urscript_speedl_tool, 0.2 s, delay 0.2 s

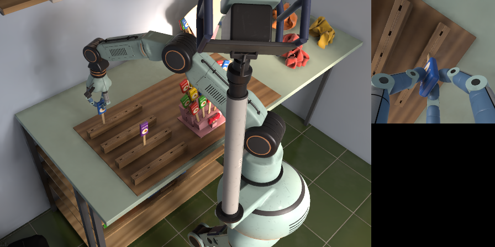R -277 1087 1120, -4 100 -3, -68 0 73, 16, tips 0 -20 147, 13 8 147, -11 6 147. Base. Camera 1242, 4 73 69, 100 -6 0

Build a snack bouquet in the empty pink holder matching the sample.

speedl(in_tool([0.002, 0.001, -0.044, 0.00, 0.00, 0.00]), a=5)
rq_move(237)
set_thumb([0.000, 0.000, 0.000])
set_index([-0.011, -0.006, 0.001])
set_middle([-0.020, 0.013, -0.005])
set_base([0.000, 0.000, 0.00])
